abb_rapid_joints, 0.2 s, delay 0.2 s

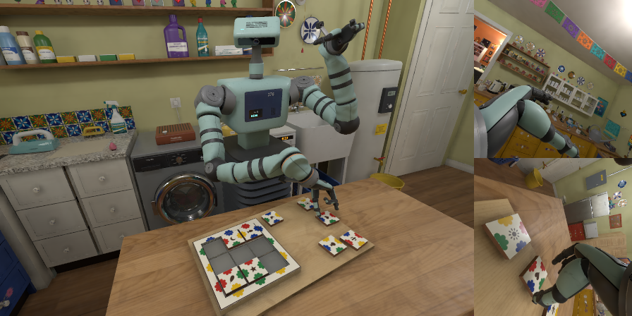R joints 41 18 -29 90 71 -80 -34, 529 -17 49, 45 1 -89, -1 100 0, 40, tips 13 3 105, 13 75 106, 5 36 62. L joints 68 12 -5 126 55 -100 124, 452 4 548, 32 -94 -10, -91 -28 -30, 81, tips 13 10 103, 18 -89 104, 3 -89 105. Torso joints 296. Camera 941 -482 487, -85 34 -40, 39 92 -5
T_ROB_R: MoveAbsJ [40.8,17.5,-29.4,90.1,70.6,-80.0,-34.3], vmax, fine, tool0;
T_ROB_R: g_MoveTo 39.6;
T_ROB_R: Set_thumb [13.0,3.5,104.6];
T_ROB_R: Set_index [12.5,75.1,105.6];
T_ROB_R: Set_middle [5.4,36.1,62.2];
T_ROB_L: MoveAbsJ [68.4,12.4,-4.5,126.4,55.2,-100.3,124.1], vmax, fine, tool0;
T_ROB_L: g_MoveTo 80.6;
T_ROB_L: Set_thumb [12.7,10.3,103.3];
T_ROB_L: Set_index [17.8,-89.0,104.3];
T_ROB_L: Set_middle [3.4,-89.5,105.3];
Set_torso [295.9];

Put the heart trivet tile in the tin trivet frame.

T_ROB_R: MoveAbsJ [39.3,16.9,-30.0,87.8,69.0,-76.7,-37.6], vmax, fine, tool0;
T_ROB_R: g_MoveTo 36.7;
T_ROB_R: Set_thumb [13.0,6.5,104.6];
T_ROB_R: Set_index [12.5,72.6,105.6];
T_ROB_R: Set_middle [5.4,36.2,62.3];
